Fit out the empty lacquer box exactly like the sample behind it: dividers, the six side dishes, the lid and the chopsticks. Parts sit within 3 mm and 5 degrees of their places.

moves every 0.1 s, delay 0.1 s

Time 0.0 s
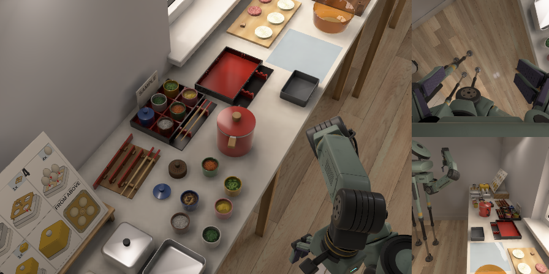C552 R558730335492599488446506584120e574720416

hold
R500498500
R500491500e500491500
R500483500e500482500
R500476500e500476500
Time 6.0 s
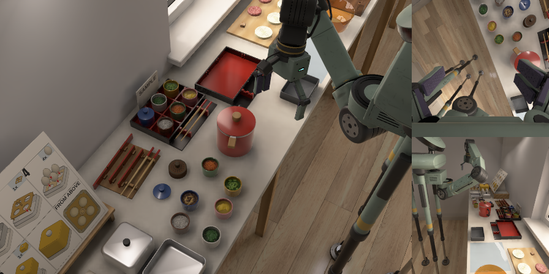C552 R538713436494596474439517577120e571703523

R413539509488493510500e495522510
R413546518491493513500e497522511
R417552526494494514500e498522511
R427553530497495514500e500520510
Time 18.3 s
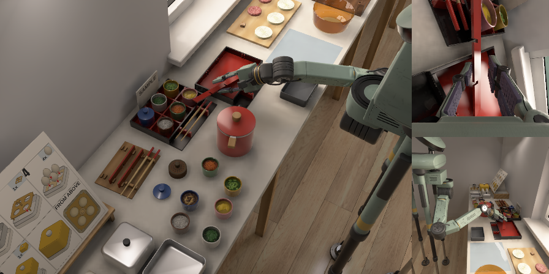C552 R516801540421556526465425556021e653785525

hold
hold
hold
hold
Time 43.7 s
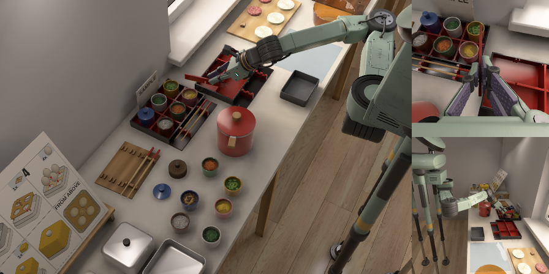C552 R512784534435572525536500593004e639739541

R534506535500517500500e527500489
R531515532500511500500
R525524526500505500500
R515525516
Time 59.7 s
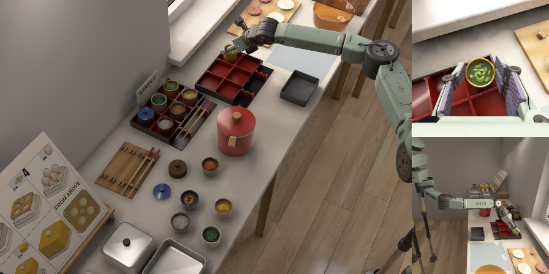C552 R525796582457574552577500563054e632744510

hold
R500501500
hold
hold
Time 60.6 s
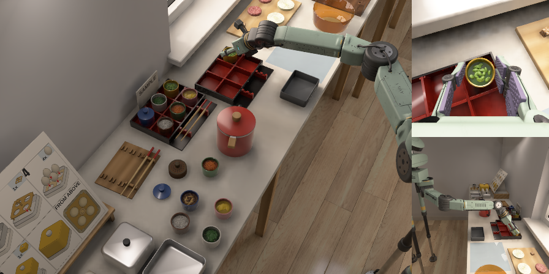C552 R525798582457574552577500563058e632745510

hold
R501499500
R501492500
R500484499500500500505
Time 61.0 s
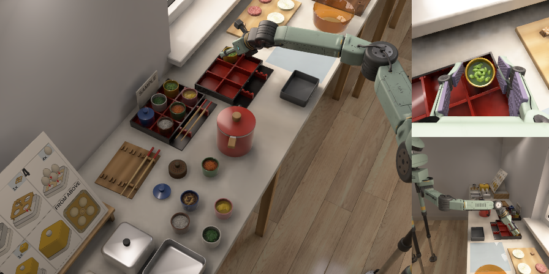C552 R526797582457574552577500563063e632745510

R499476497
R499472493
R499464487
R498458479
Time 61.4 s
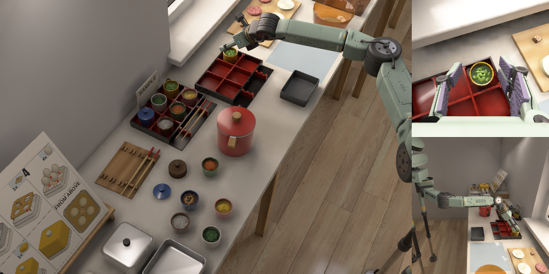C552 R525785579457574552577500563068e634739510

R497457470
R495463462500499499500
R493473454500497499500
R491481447500494500500
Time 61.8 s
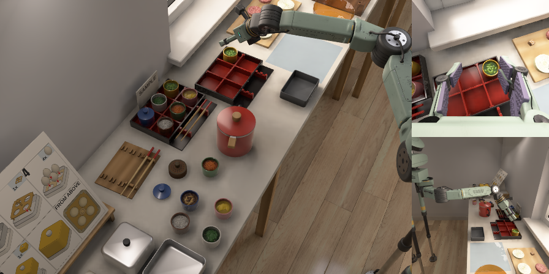C552 R524770565457574552576499565068e637728509

R492492445499490500500
R492498445499488500500
R490501443499487500500e508494499
R490501442500486500500
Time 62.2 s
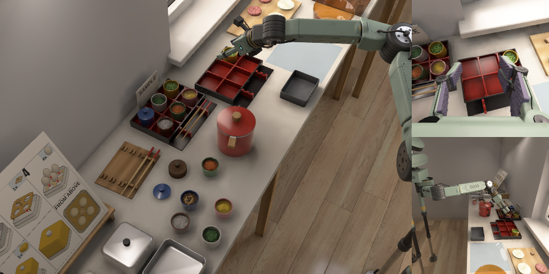C552 R520768542449574544566500575068e641725508

R490500443500486500500
R491501443499486500500
R490501444499486500500
R491501443499486500500
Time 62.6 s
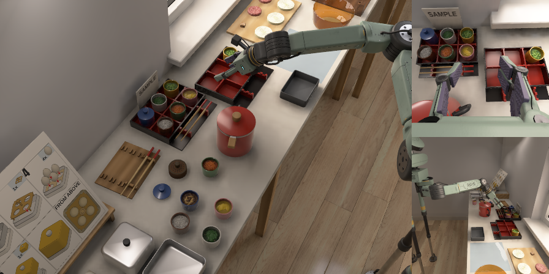C552 R517768519442574534550500586068e642724508

R490500442499486500500
R491500444499486499500
R490501443500486499500
R491500444500486500500
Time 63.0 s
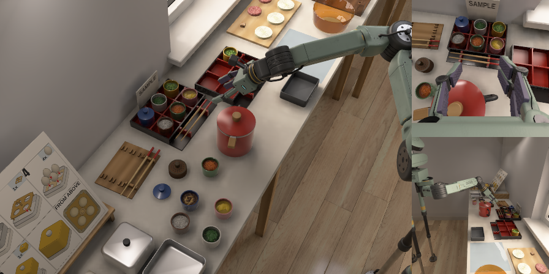C552 R513768495437574522532499595068e638723507

R492500444500486500500
R493500444499486500500e485497498
R495500443499486500500
R498500442500486500500
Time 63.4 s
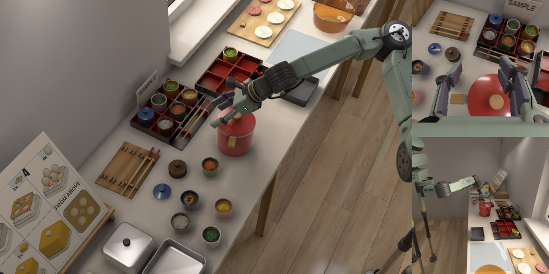C552 R510768472434574509513500599068e632722507

R501500442500486500500
R504500443499486500500
R507500443499487500500
R510501445500488500500
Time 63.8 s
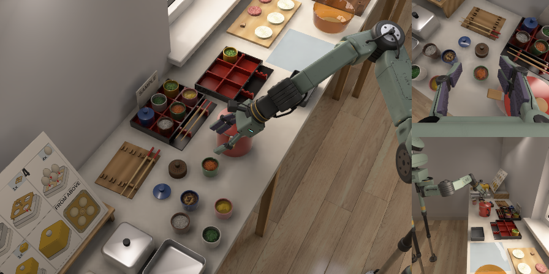C552 R512768449433574496495500600068e625722505

R512503444500490500500
R512508448500493500500
R510522455
R506537464
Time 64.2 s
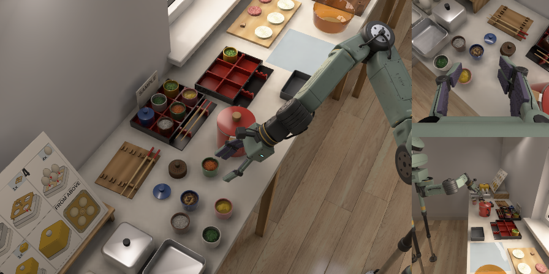C552 R516772428434574490484499599068e615721503

R502544474
R500543482
R500533489
R501523492e490511499
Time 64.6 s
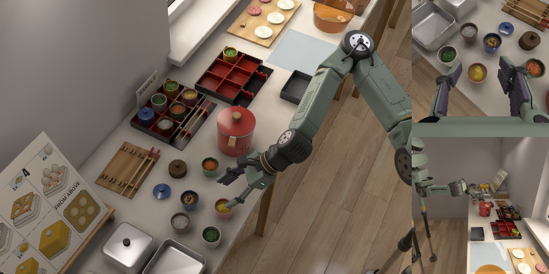C552 R517788419434574490484500599068e605729501

R500510496
R500503499
hold
R500500500
R499501500
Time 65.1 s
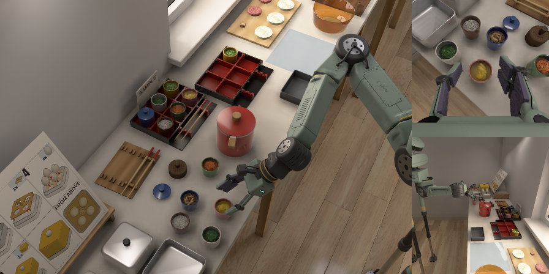C552 R517791418434574490484500599068e604730501

R497504500
R495509499499499500500
R494513499
R495515500
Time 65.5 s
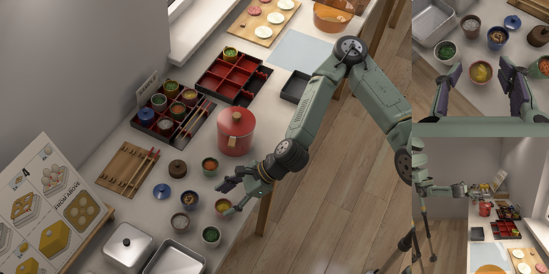C552 R515794418434574488483500599068e603733501

R497514500
R499512500
R500507500
hold
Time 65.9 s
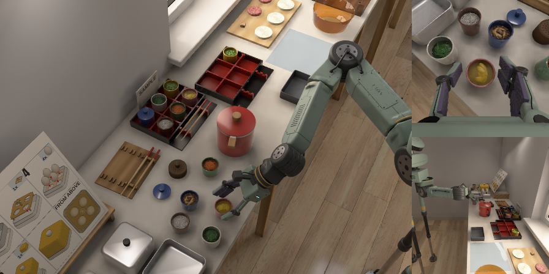C552 R514799418434574488483500599068e602737501

hold
R501500500500500500478
hold
R500500500
hold
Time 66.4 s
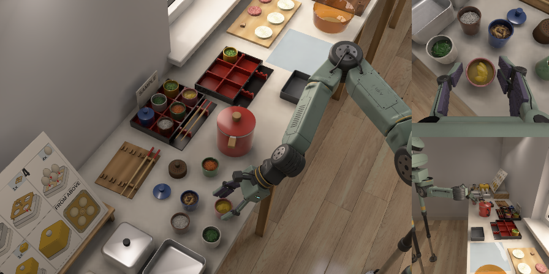C552 R515799418434574488483500599059e602737501

hold
hold
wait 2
R500493501
R500484503
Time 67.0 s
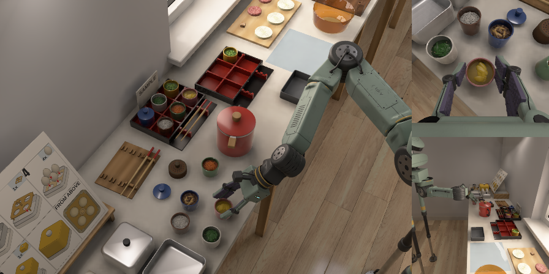C552 R515799418434574488483500599053e602736501

R501471508e511476500
R502461512
R503453516
R503449518
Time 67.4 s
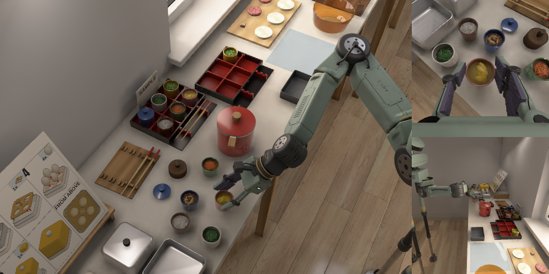C552 R515786422434574489483500599053e609726502

R503446519
R503447519
R504450524
R505453530
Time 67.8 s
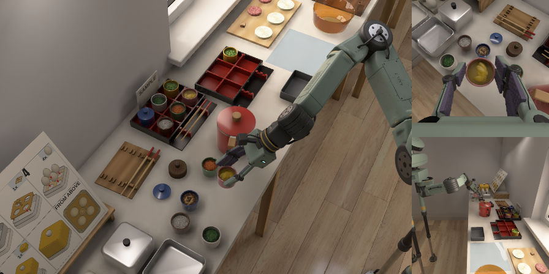C552 R517765429434574488483500599053e620717503

R506460539500502500500
R507471544500503500500
R509481552500507500500
R510490554500510500500
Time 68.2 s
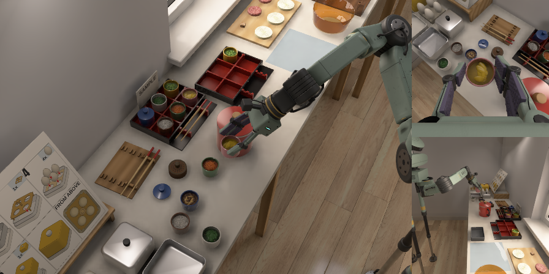C552 R519750446434574490486500599053e634717505

R510496557501513500500
R509499556501513500500
R509500555500514500500
R510500556500514500500
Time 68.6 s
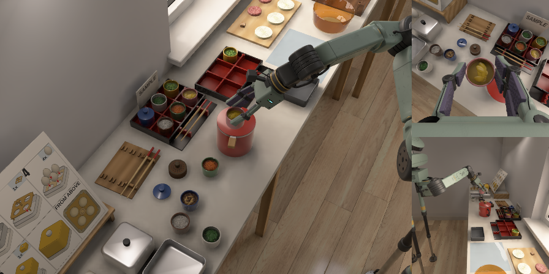C552 R523748469433574502503500600053e646718506

R511500557500514500500
R511500556500514500500
R510500556500514500500
R510500557501514500500
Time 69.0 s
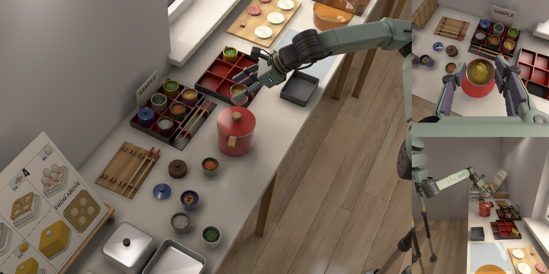C552 R528748492435574515523501597053e654719505

R510500556501513500500
R511499556501514500500
R511499557500514500500
R511500556500514500500
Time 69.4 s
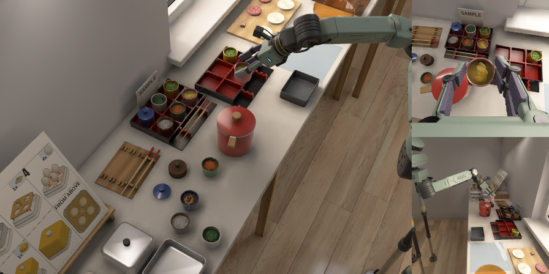C552 R532748515439574527541500591053e658720505

R510500556500514500500
R511500556501514500500
R511502555501513500500
R510507554501511500500
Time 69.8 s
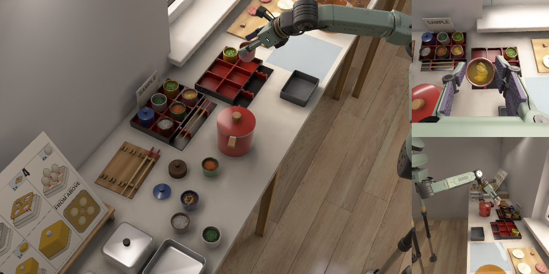C552 R536748538445574538558500582053e658720505

R509517550500507501500
R509527547500504501500
R507537539
R506544531
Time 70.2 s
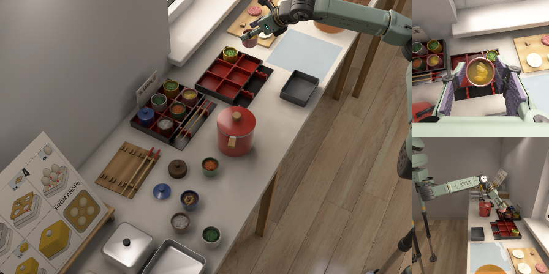C552 R540756558449574543565501576053e657727507

R504551525
R503551520501500500500
R503549516
R503545514
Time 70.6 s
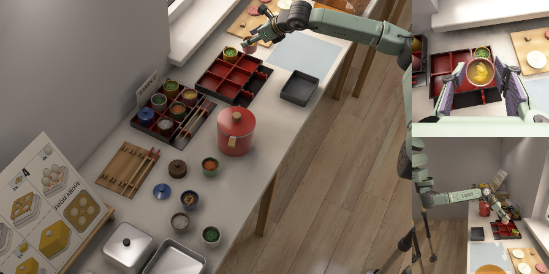C552 R541777569449574543565500576053e657739509

R502532509
R501521505
R500510502
hold
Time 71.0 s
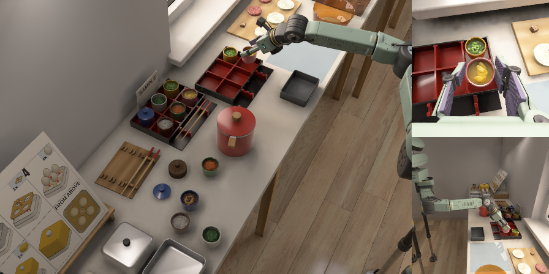C552 R542789572449574544565500576053e656744509

R500500499
hold
R500500500
R500505500
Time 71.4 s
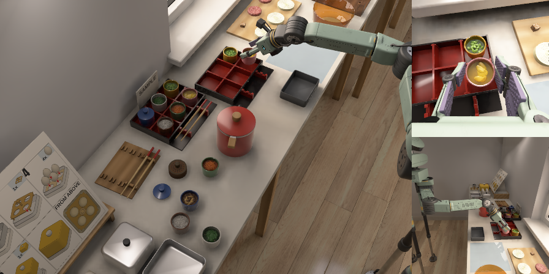C552 R542790572449574544565500576053e656744509

R501511499
R501516499
R500515500
R500512500
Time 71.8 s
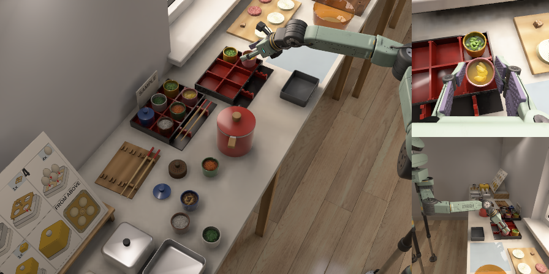C552 R542794572449574543565500576053e657747509

R500509500
hold
hold
hold
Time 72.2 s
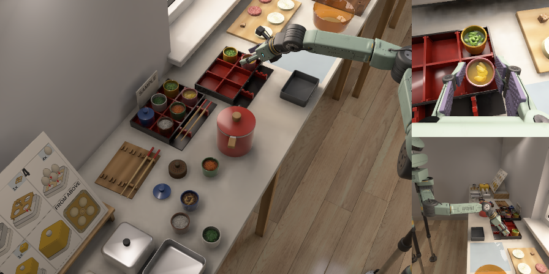C552 R542798572449574544565500576053e657749509

R500500500500500500510
hold
hold
hold
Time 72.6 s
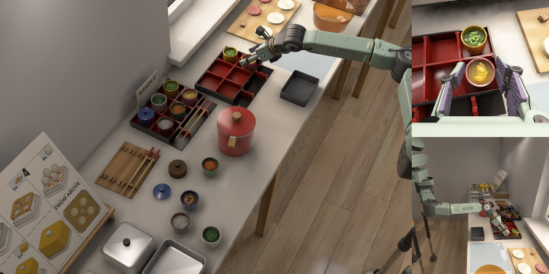C552 R542797572449574544565500576063e656749509

hold
hold
R500496500
R500488500
R500479498500500500505
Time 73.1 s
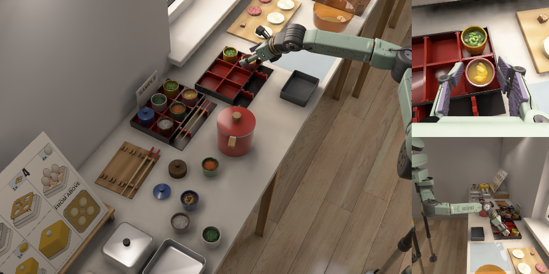C552 R542796572449574544565500576063e657748509

R499473495
R497467490
R495459483
R492456475
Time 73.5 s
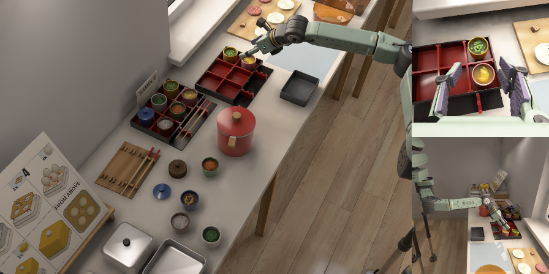C552 R541783568449574544565500576068e657741509

R488458466
R482468459499499500500
R478479454500497500500
R475488450500494500500
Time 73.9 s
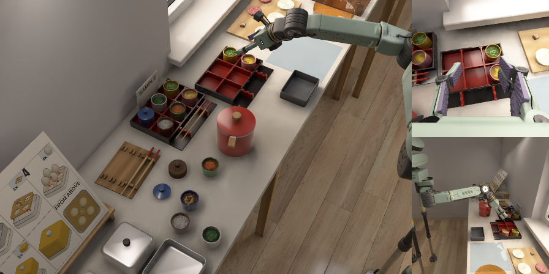C552 R535769552448574543564501577068e655732508

R474495448500492500500
R473498448500490500500
R474501448500490500500e484495501
R475501448499490500500e484493500
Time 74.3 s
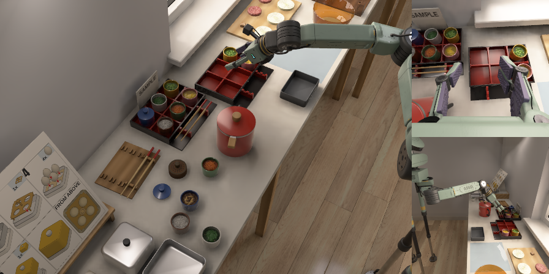C552 R524767531443574537554500584068e649729509

R476501447499489500500e482495500
R478500446500489500500e482497500
R480499445500489500500
R482500445500489500500
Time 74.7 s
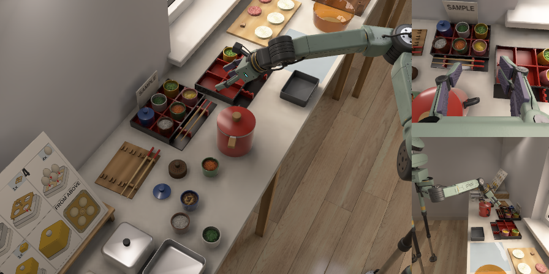C552 R515767509438574528541500591068e642727508

R484501445500489500500
R485501444500490500500
R487500444499490500500
R489499444499489500500
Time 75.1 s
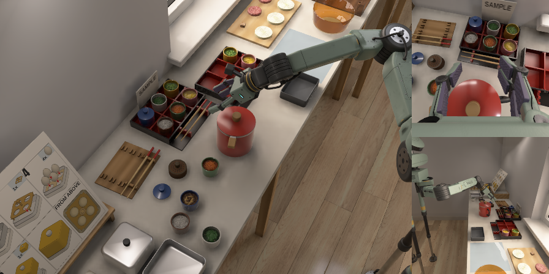C552 R509768486435574518527500596068e633726508

R491500443500489501500
R493500443500489501500
R495500444500490500500
R497500442500489500500
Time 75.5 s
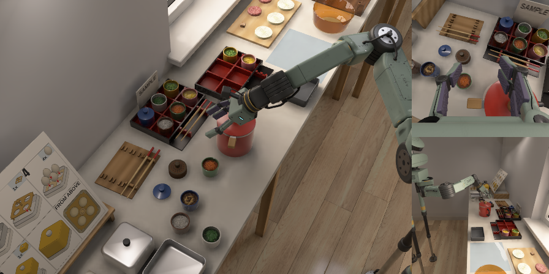C552 R506768463433573508512500599068e624725506

R499500443500489500500
R501500441499489500500
R502500441499490500500
R503500443500490500500e473491488
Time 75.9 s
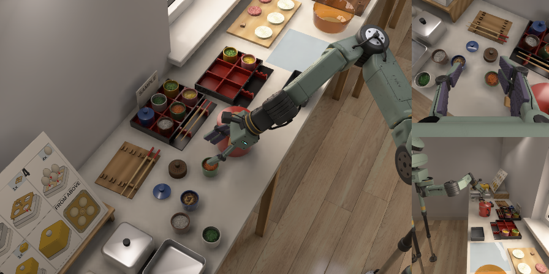C552 R507768439432573498498500600068e613724503

R504500442500490500500e471492486
R505503442500491500500e468495484
R504509444500493500500e464500482
R502519448500496500500e462502480
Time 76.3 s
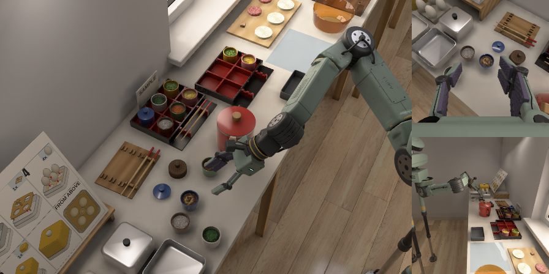C552 R508769416433573491486499599068e600721496

R501529453
R500537460499499500500
R498541470
R498536482
